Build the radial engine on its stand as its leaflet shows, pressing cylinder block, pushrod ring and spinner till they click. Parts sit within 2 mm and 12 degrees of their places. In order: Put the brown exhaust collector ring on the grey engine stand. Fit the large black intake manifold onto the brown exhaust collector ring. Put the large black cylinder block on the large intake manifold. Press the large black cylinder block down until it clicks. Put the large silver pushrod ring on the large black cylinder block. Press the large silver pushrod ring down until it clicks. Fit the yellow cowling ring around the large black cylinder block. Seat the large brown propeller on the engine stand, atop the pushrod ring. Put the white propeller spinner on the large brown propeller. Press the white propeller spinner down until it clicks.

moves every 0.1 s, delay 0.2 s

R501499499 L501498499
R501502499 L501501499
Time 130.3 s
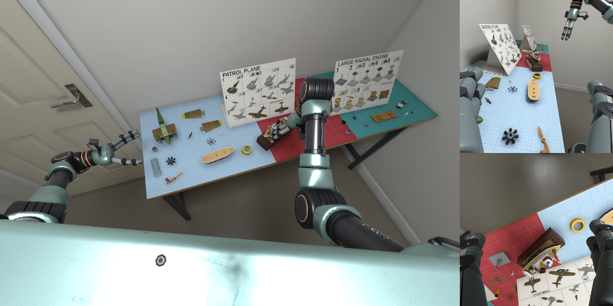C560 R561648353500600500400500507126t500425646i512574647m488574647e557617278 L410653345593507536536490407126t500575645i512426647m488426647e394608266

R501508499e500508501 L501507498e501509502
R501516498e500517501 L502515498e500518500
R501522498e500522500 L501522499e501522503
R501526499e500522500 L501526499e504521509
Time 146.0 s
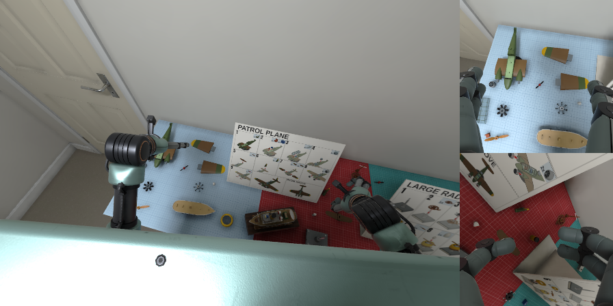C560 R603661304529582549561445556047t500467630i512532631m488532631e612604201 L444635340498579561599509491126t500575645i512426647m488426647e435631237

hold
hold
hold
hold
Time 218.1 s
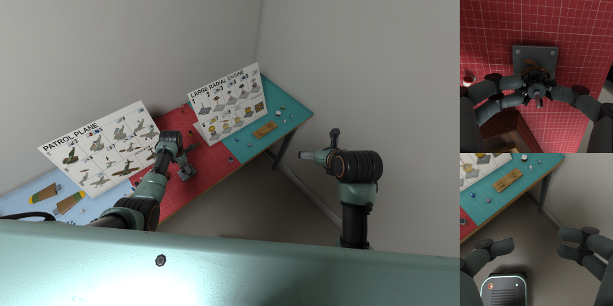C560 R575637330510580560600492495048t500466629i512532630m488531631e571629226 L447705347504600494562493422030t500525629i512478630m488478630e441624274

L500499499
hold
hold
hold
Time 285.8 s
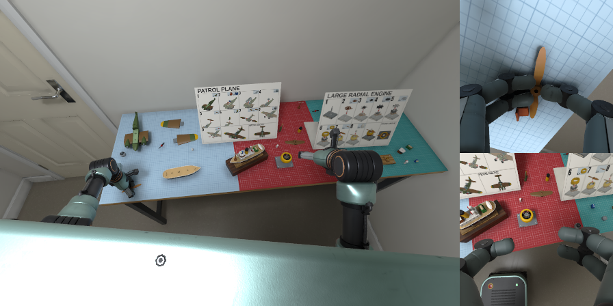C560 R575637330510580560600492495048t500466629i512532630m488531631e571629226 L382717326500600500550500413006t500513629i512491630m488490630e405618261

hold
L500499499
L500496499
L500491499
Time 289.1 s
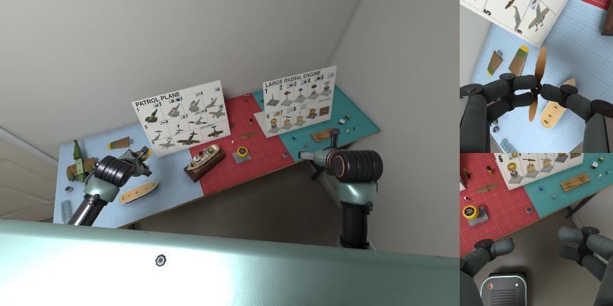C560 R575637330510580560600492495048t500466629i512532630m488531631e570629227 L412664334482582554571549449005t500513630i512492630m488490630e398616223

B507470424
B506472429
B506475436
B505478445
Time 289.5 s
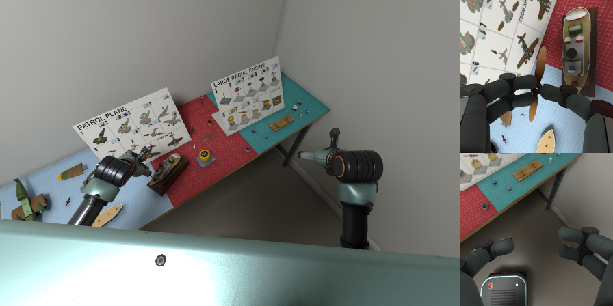C560 R575637330509580560600492495048t500466629i512532630m488531631e571629225 L412664334482582554570549449005t500513630i512492630m488490630e399616226

B504483456
B503487467
B502492480
B501497491
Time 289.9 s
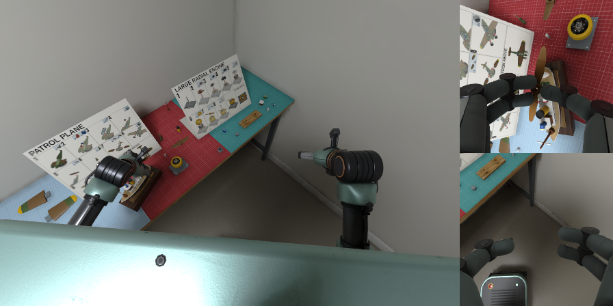C560 R574637330509580560600492495048t500466629i512532630m488531631e570629226 L412663334481582554570550449005t500513630i512492630m488490630e398616225

hold
hold
hold
hold
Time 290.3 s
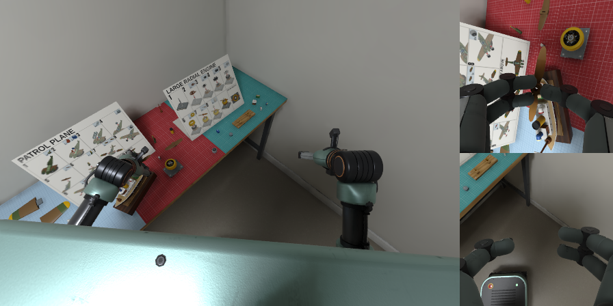C560 R575637330509580560600492495048t500466629i512532630m488531631e571629226 L412664334482582554571549449005t500513630i512492630m488490630e400616226

hold
L504499508499500500500
L507501519498500499500
L512504535496501497500
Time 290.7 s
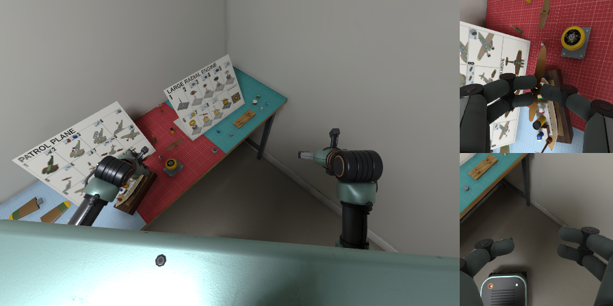C560 R575637331510580560600492495048t500466629i512532630m488531631e571629226 L412664335482582554570549449005t500513630i512492630m488490630e400616227

L517508546494501496500
L521516547492501496500
L523525538490501495500
L523535519488501494500
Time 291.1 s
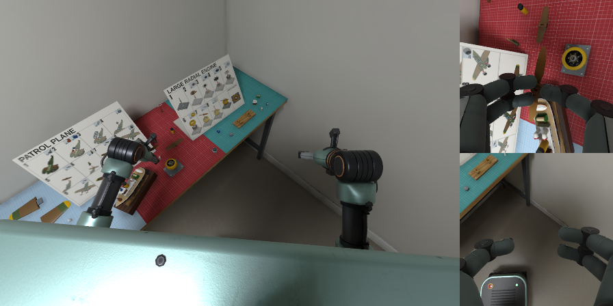C560 R575637331510580560600492495048t500466629i512532630m488531631e571629226 L418667351486586548572542445005t500513630i512492630m488490630e412624241

L520541502486501494500
L514542489486501495500
L510538485488501496500
L506528488492501497500
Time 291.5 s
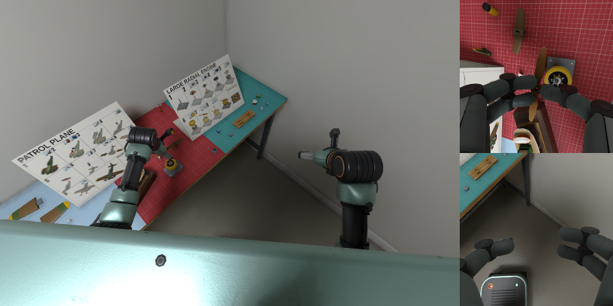C560 R575637330510580560600492495048t500466629i512532630m488531631e571629225 L427683357494595531574525438005t500513630i512492630m488490630e426627258

L503517494
L501507498499500500500
hold
L500499499t500497499i500502499m500504497
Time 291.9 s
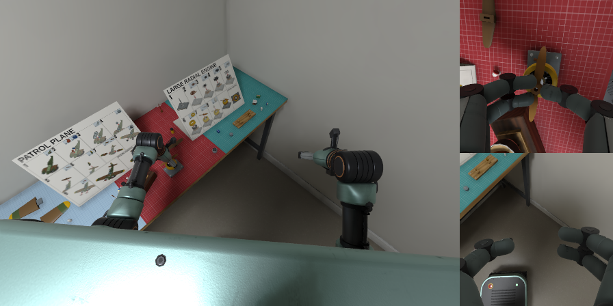C560 R575637330510580560600492495048t500466629i512532630m488531631e571629226 L429694353498598521574516435005t500513630i512492630m488490630e429627261

hold
hold
L498499499
L497499499501499499500
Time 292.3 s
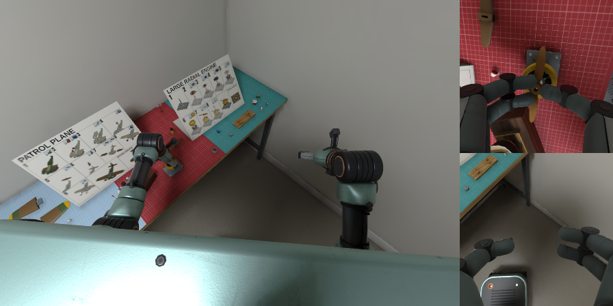C560 R575637330510580560600492495048t500466629i512532630m488531631e571629226 L429694353498598521574516435005t500513630i512492630m488491630e429627262

hold
hold
hold
L500499499500501500500
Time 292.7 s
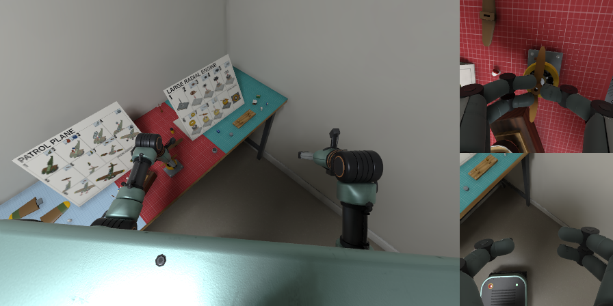C560 R575637330510580560600492495048t500466629i512532630m488531631e571629226 L428694353498598522575516436005t500513630i512492630m488491630e428627261

L500500499501502500500
L500501499501502499500
L500503498
L500503499
L500503499
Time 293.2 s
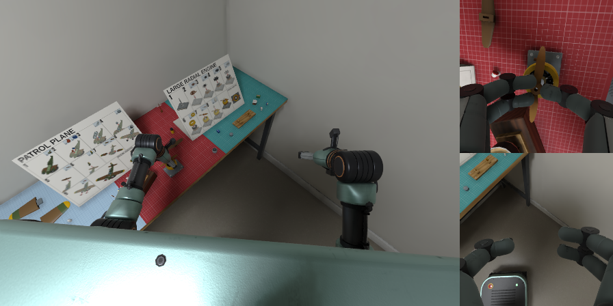C560 R575637330510580560600492495048t500466629i512532630m488531631e571629226 L428695353499597523573516434005t500513630i512492630m488491630e428627261

hold
L501501499
L501502499
L501503499
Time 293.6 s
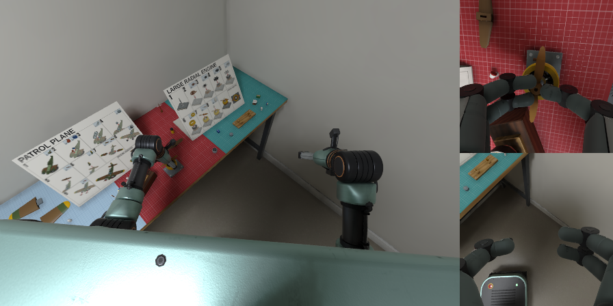C560 R575637330510580560600492495048t500466629i512532630m488531631e571629226 L428696353500597523573516434005t500513630i512492630m488491630e428627261

L500499499
hold
hold
hold
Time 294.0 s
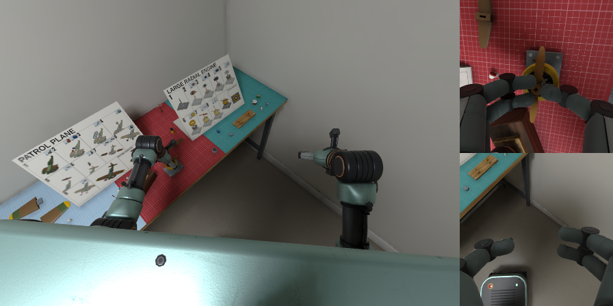C560 R575637330510580560600492495048t500466629i512532630m488531631e571629226 L429696353500597523573516434005t500513630i512492631m488491630e428627261

Li500503499m500503499
hold
L500498499t500498499i500502499m500502499
Lt500499500i500500499m500500499
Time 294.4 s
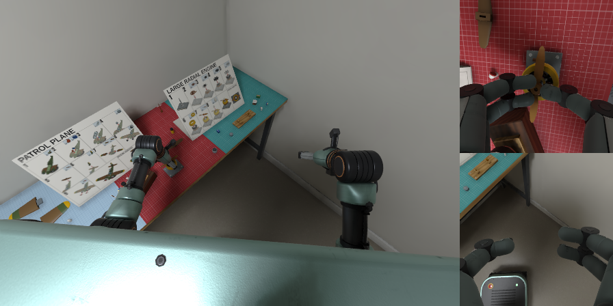C560 R575637330510580560600492495048t500466629i512532630m488531631e571629226 L429696353500597523573516434005t500513630i512492631m488491630e428627261

Lt500501500i500499500m500499500
Lt500503500i500497500m500497500
Lt500504500i500496500m500496500
Lt500506500i500492500m500494500
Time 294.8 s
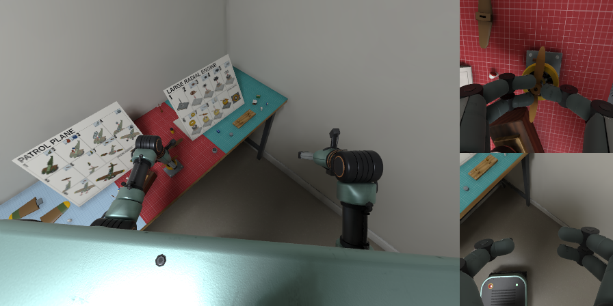C560 R575637330510580560600492495048t500466629i512532630m488531631e571629226 L429696353500597523573516434006t500514630i512491631m488490630e428627261

Lt500508500i500488500m500490500
Lm500491500
Lt500504499
hold
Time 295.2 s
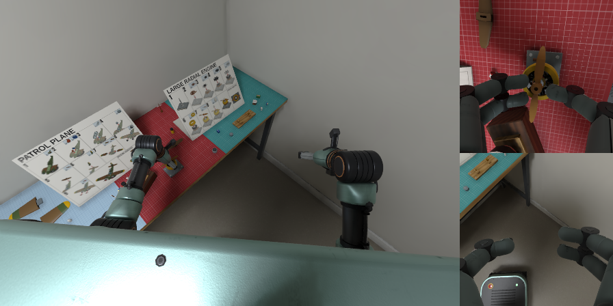C560 R575637330510580560600492495048t500466629i512532630m488531631e571629226 L429696353500597523573516434022t500521630i512482631m488482630e428627261

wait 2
L500498499
L500495499
L500491499
L500490499
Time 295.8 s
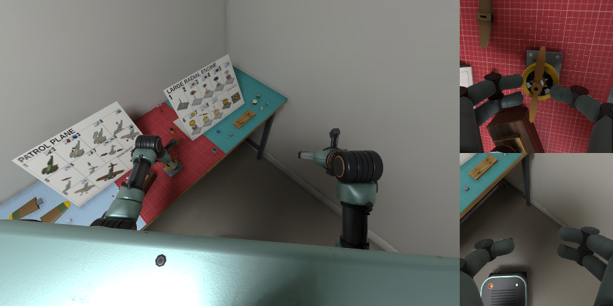C560 R575637330510580560600492495048t500466629i512532630m488531631e571629226 L429696353500597523573516434029t500524629i512477631m488478630e428627261

L500491499
hold
L500497499
hold
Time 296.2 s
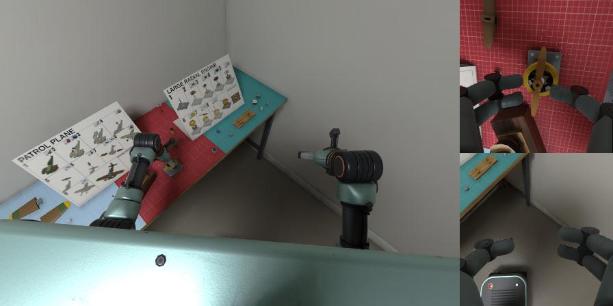C560 R575637330510580560600492495048t500466629i512532630m488531631e571629226 L429693353500597523573516434029t500524629i512477631m488478630e427627260

hold
L506501500497493497500
L512502500494487494500
L516502501493484493500
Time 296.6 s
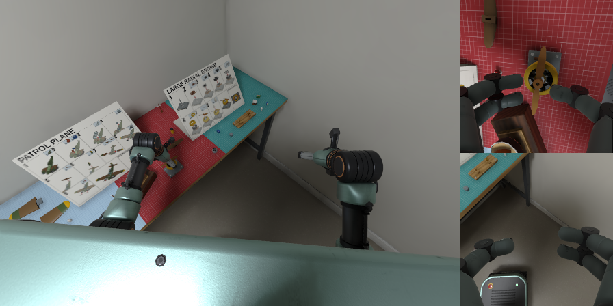C560 R575637330510580560600492495048t500466629i512532630m488531631e571629226 L429692353500597523573516434029t500524629i512477631m488478630e427627260

L515502501493485493500
L509503500495491495500
L503503499
L500503498500499500500
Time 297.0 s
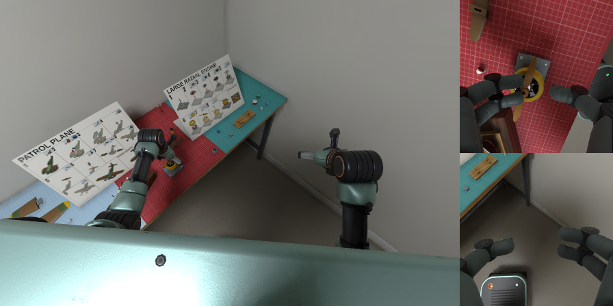C560 R575637330510580560600492495048t500466629i512532630m488531631e571629226 L434694353505599514586503450029t500524629i512477631m488478630e430625266

L499504497
L500505497m500499501
L500506498
L500507498m500498503
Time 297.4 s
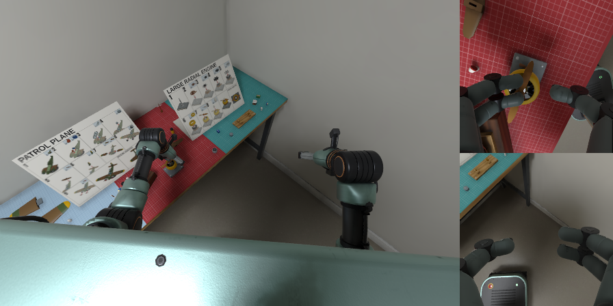C560 R575637330510580560600492495048t500466629i512532630m488531631e571629226 L435695353506599513588501453029t500524629i512477631m488479629e431625267

L500508497
L500508497m500497504
L500509496
Lm500496505
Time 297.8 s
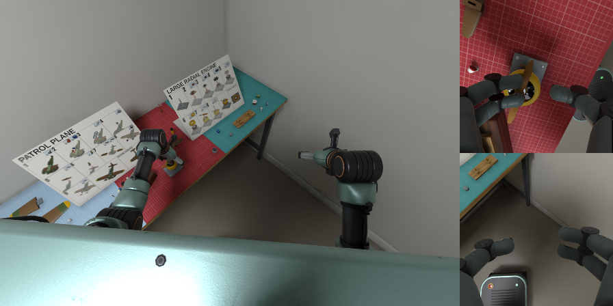C560 R575637330510580560600492495048t500466629i512532630m488531631e571629226 L435696354505599513588501453028t500524629i512478631m488479628e431625268

hold
hold
Lm500495506
L500507496
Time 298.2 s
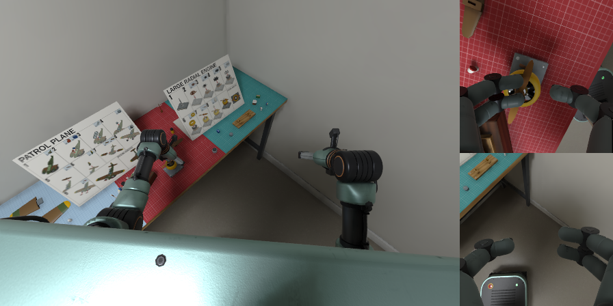C560 R575637331509580560600492495048t500466629i512532630m488531631e571629227 L434697354505599513588502453028t500524629i512478630m488479628e431625268

L500502498m500494507
L500497499
L499497497496500500500m500494506
L497499494493500503500m500494505
L497501492492500504500m500495503
L498501491492500504500m500496502
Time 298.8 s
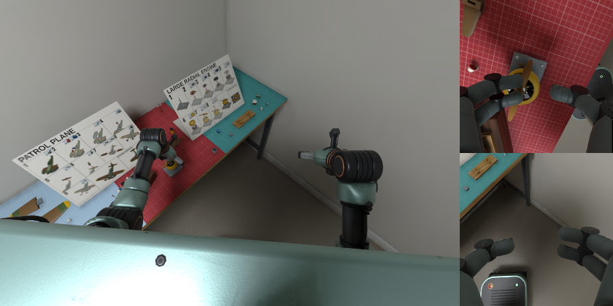C560 R575637331510580560600492495048t500466629i512532630m488531631e571629226 L435695353505599511588501453029t500524629i512478631m488477632e431625268

L498503493m500497501
L498505496m500498500
L499506497m500499500
L499507497m500499500
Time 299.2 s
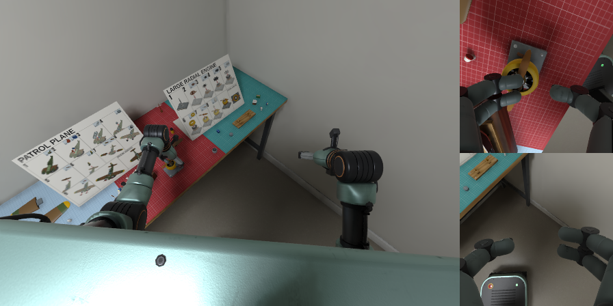C560 R575637330510580560600492495048t500466629i512532630m488531631e571629226 L434695350500600501588501453030t500524629i512478631m488475634e433624271

L500507497m500499501
L500508496
L500510496m500499502
L500511495m500499503
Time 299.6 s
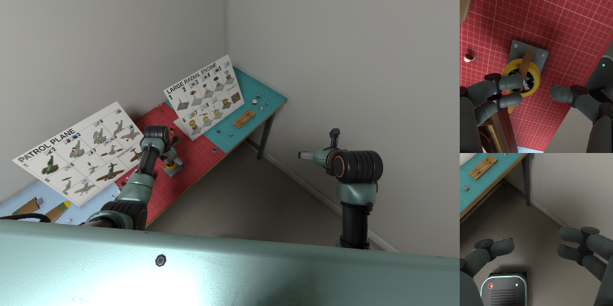C560 R575637330510580560600492495048t500466629i512532630m488531631e571629226 L434697351499600501588502453030t500524629i512478630m488476630e433624272

L500511495m500499503
L500510496
L500509496
L500511495m500498504
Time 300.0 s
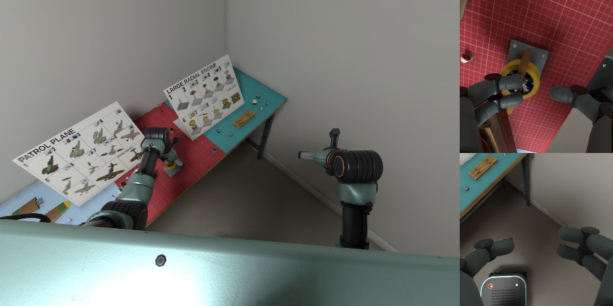C560 R575637330510580560600492495048t500466629i512532630m488531631e571629226 L433699350499600502588502453029t500524629i512478630m488477630e433624272

L500512495i500498502
L500513494m500497505
L501513494i500497503m500497506
L501513494m500496507
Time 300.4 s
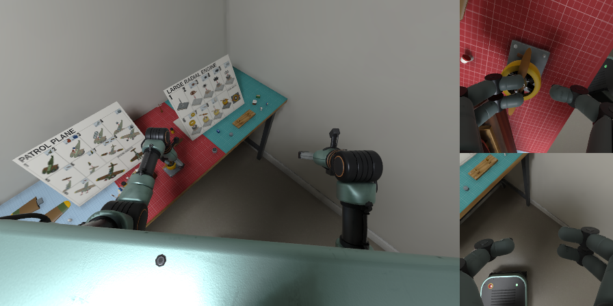C559 R575637331509580560600492495048t500466629i512532630m488531631e571629227 L433699351498600502588503453028t500524629i512479629m488478628e433624273

hold
Li500496504m500496508
L501511494t500502500i500494504m500493508
L500500496499500499500i500493504
L499487498501500500500t500501500i500493504m500492508
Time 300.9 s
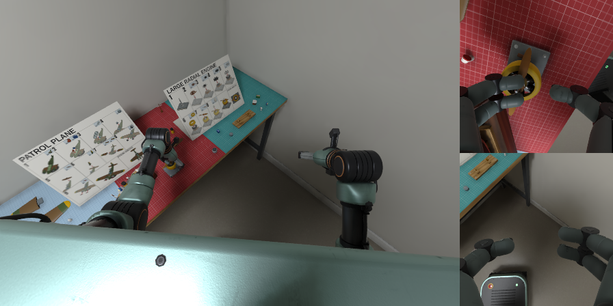C559 R575637331509579560600492495048t500466629i512532630m488531631e571629227 L433699351498600503588503453028t500524629i512479629m488478628e434624273

L496473499505498501500
L495462496510495500500t500497500i500504499m500501499
L493457490515492500500i500505497m500504495
L490457486519490500500i500506497
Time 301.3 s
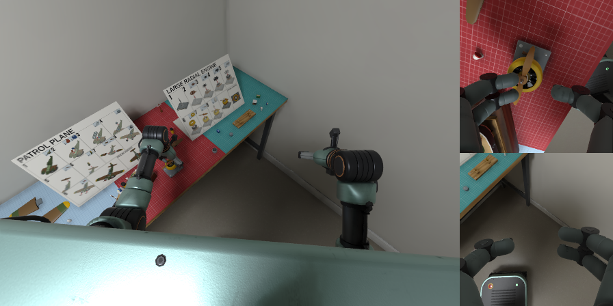C560 R575637330510580560600492495048t500466629i512532630m488531631e571629225 L433691350497600508589506455036t500525629i512472634m488471636e433625267

L483461484518487500500m500504496
L475467484514483499500t500501500i500502499m500505498
L465475483509480497500t500495497i500506497m500509496
L458481481505477496500t500500499i500502499m500502499
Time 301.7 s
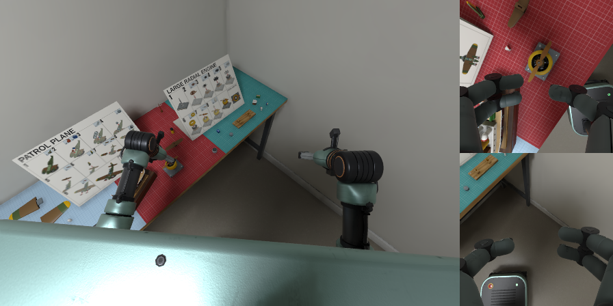C560 R575637330509580560600492495048t500466629i512532630m488531631e571629226 L427674346493595531595516474028t500522629i512478631m488476631e424628251

L453486480502475495500t500493497i500507498m500506498
L453491480500474494500t500502502i500497502m500497502
L452496480499472492500
L454501482498471491500
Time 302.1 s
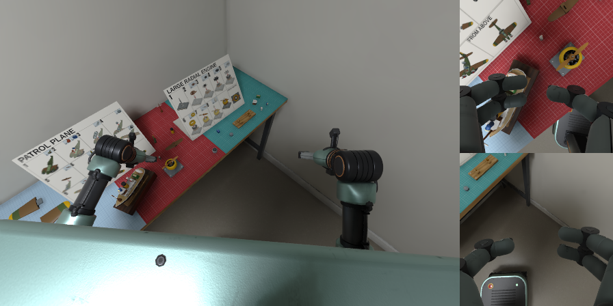C560 R575637330510580560600492495048t500466629i512532630m488531631e571629226 L407667336487594533599509513019t500518627i512483629m488482629e396615240

L454504483497471491500
L454506483496471491500
L456506483496471492500
L455506482496470493500
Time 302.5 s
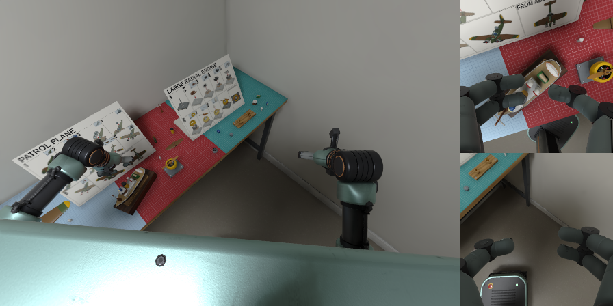C560 R575637331510580560600492495048t500466629i512532630m488531631e572629226 L389668330487596525588499548026t500522630i512479631m488479631e380600239

L457505483496472494500
L460504485497475495500
L470503488497480497500
L482502492498487498500
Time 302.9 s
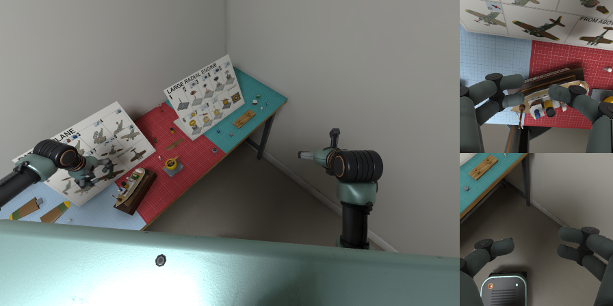C560 R575637330510580560600492495048t500466629i512532630m488531631e572629226 L370671323489598514560495580026t500522630i512479631m488479631e371584241

L492500496499494499500
hold
hold
hold
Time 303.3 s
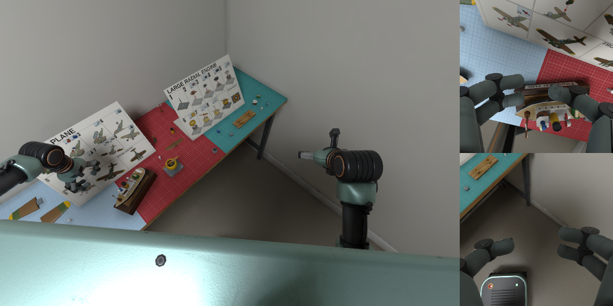C560 R575637330510580560600492495048t500466629i512532630m488531631e572629226 L363672320490599510546496589026t500522630i512479631m488479631e369581242

hold
hold
L502499498
hold
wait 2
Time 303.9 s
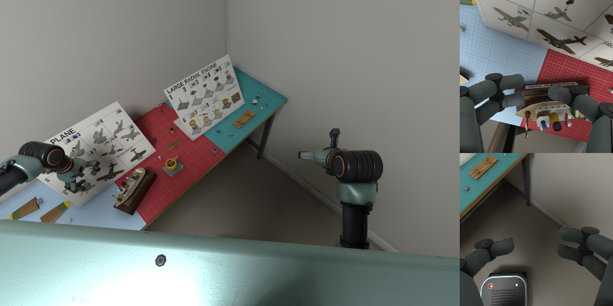C560 R575637330510580560600492495048t500466629i512532630m488531631e572629226 L363672320490599510546496589026t500522630i512479631m488479631e369581242

B500504500
B499516501
L500499499 B498533502
B497545502
B497550502
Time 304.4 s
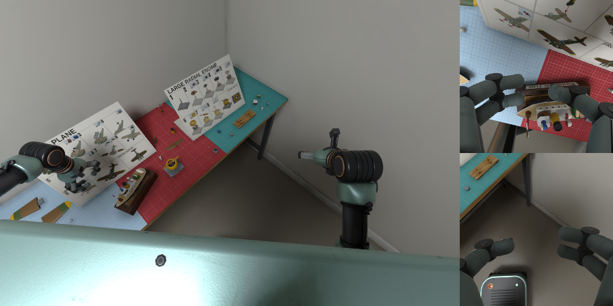C560 R574637330509580560600493495048t500466629i512532630m488531631e569629226 L362671320489599510546496589026t500522630i512479631m488479631e367581242

B497547503
B497536502
B499517501
hold
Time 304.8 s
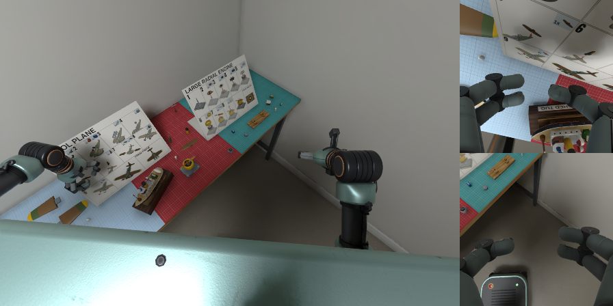C560 R576636330510579560599491495048t500466629i512532630m488531631e573629226 L365673320491599510546495589026t500522630i512479631m488479631e370580242

hold
hold
hold
hold
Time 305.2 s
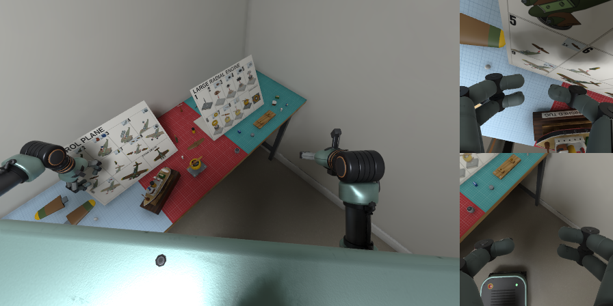C560 R576637330510580560600492494048t500466629i512532630m488531631e575629226 L365672320490599510546496589026t500522630i512479631m488479631e369580242

hold
hold
hold
hold
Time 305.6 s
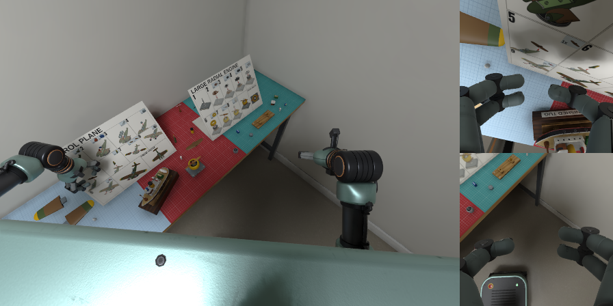C560 R575637330510580560600492495048t500466629i512532630m488531631e573629226 L364673320490599510546496589026t500522630i512479631m488479631e370580242

L501504492501501502500
R500499499 L495514484502503503500
L489525472502505504500
L486533462501506505500
